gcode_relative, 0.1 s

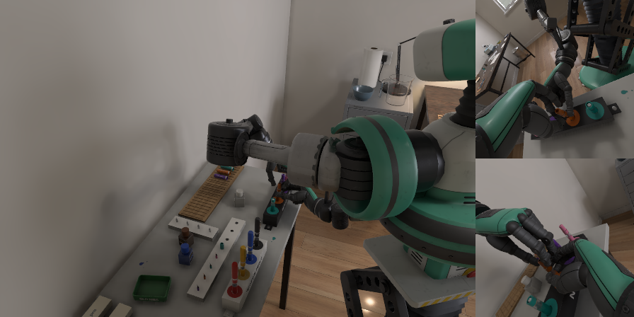R 457 200 73, 44 87 -21, 89 -45 1, 7, tips 17 36 124, 25 59 125, 7 58 125, -11 43 56, -22 42 51. L 465 203 110, -1 1 -100, 40 92 0, 20, tips 16 -29 124, 24 -65 125, 6 -64 125, -10 -41 65, -21 -40 58. Base. Camera -469 573 840, 82 -20 -54, -24 -97 0

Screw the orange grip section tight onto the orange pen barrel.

T1 G91 G1 X0.0 Y0.0 Z0.0 A0.0 B0.0 C0.0 S0.0
T2 G91 G1 X-0.1 Y0.3 Z-0.1 A0.1 B-0.1 C11.5 S19.9
